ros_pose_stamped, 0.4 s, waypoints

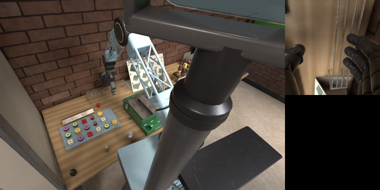R 831 92 131, 14 2 -99, 97 20 14, 86, tips 0 -72 178, 30 37 182, 0 37 183, -30 37 182. Base. Camera -126 310 947, 63 -37 -68, -43 -90 9
pose: {position: {x: 0.8314, y: 0.0921, z: 0.1313}, orientation: {x: 0.632, y: 0.772, z: 0.052, w: 0.046}}
gripper: {position: 0.0855}
thumb: {thumb_x: 0.0000, thumb_y: -0.0718, thumb_z: 0.1784}
index: {index_x: 0.0303, index_y: 0.0374, index_z: 0.1823}
middle: {middle_x: 0.0000, middle_y: 0.0370, middle_z: 0.1826}
ring: {ring_x: -0.0303, ring_y: 0.0373, ring_z: 0.1823}
base: {forward: 0.0000, left: 0.0000, turn_left: 0.000}

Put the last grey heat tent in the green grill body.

pose: {position: {x: 0.8211, y: 0.1451, z: 0.1528}, orientation: {x: 0.633, y: 0.773, z: 0.031, w: 0.030}}
gripper: {position: 0.0753}
thumb: {thumb_x: 0.0000, thumb_y: -0.0840, thumb_z: 0.1771}
index: {index_x: 0.0303, index_y: 0.0148, index_z: 0.1769}
middle: {middle_x: 0.0000, middle_y: 0.0145, middle_z: 0.1771}
ring: {ring_x: -0.0303, ring_y: 0.0148, ring_z: 0.1769}
